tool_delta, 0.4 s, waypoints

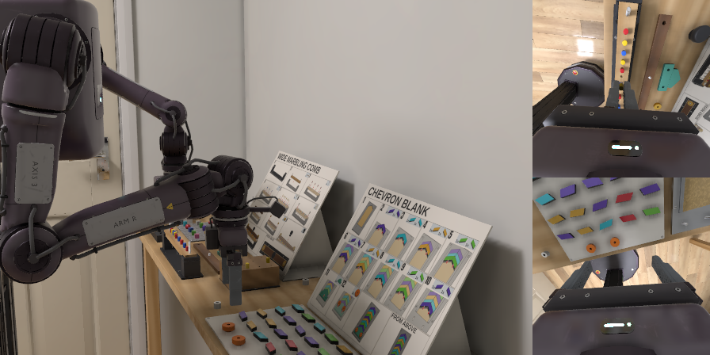R -68 407 1185, 0 100 0, 17 0 -99, 110. L -244 417 1767, 0 100 -1, 95 0 33, 8. Base. Camera 531, 0 17 99, 100 1 0

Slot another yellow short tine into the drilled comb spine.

R500500500500500500500 L501500515500500500492 B500500500
